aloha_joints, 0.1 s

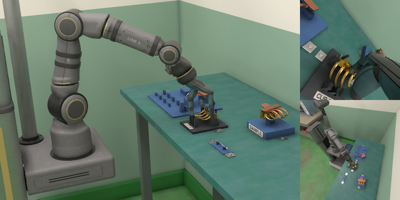R joints -18 2 -45 112 5 35 -20, 444 -180 848, -12 -10 -99, 97 -22 -10, 27, tips 13 13 104, 11 68 105, 5 36 62. Torso joints 357. Base. Camera -163 -1524 1399, 30 90 -32, 94 -33 -5
[-0.320, 0.031, -0.790, 1.961, 0.085, 0.604, -0.347, 0.33, 0.013, 0.013, 0.104, 0.011, 0.068, 0.105, 0.005, 0.036, 0.062, 0.357, 0.000, 0.000, 0.000]

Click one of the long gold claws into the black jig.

[-0.329, 0.039, -0.790, 1.941, 0.042, 0.620, -0.262, 0.21, 0.013, 0.021, 0.104, 0.013, 0.060, 0.105, 0.005, 0.036, 0.060, 0.357, 0.000, 0.000, 0.000]
